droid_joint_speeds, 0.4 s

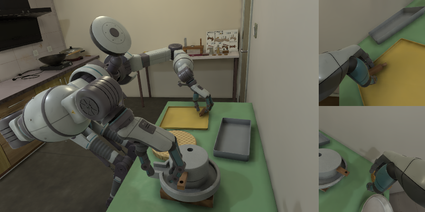R joints 1 93 56 82 95 -74 -7, 672 -740 277, 0 0 -100, 100 3 0, 37, tips 21 29 153, 30 87 154, 5 87 155. L joints 130 55 -102 128 52 -64 74, 670 120 32, -1 -6 -100, -98 20 -1, 34, tips 22 -32 153, 30 -86 154, 6 -87 154. Torso joints 277. Camera 841 -1159 678, -31 85 -42, 95 29 -10

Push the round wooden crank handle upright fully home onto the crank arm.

[0.00, 0.00, 0.00, 0.00, 0.00, -0.01, 0.00, 0.69, 0.000, 0.000, 0.000, 0.000, 0.000, 0.000, 0.000, 0.000, 0.000, 0.01, 0.04, -0.05, 0.09, -0.06, -0.01, 0.06, 0.72, 0.000, -0.009, 0.000, 0.000, 0.007, 0.000, 0.000, 0.008, 0.001, -0.002]
